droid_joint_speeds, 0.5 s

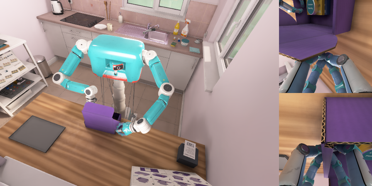R joints 48 31 -64 110 31 -93 35, 442 -111 910, 43 -3 -90, 67 68 30, 10, tips 0 -9 122, 14 0 122, 0 14 122, -10 0 122. L joints 67 44 -69 61 130 -66 -35, 557 153 998, -7 -74 -67, -68 52 -51, 0, tips 0 5 124, 8 0 124, 0 -7 123, -8 0 124. Torso joints 535. Base. Camera 991 290 1840, -69 -5 -72, -16 98 10

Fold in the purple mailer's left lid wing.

[-0.01, 0.00, 0.00, 0.00, -0.01, 0.01, 0.00, 1.00, 0.000, 0.000, 0.000, 0.000, 0.000, 0.000, 0.000, 0.000, 0.000, 0.000, 0.000, 0.000, -0.18, 0.32, 0.04, 0.65, -0.06, 0.30, 0.18, 1.00, 0.000, 0.002, -0.001, 0.003, 0.000, 0.000, 0.000, 0.000, 0.000, -0.003, 0.000, 0.001, 0.001, 0.000, 0.000, 0.000]
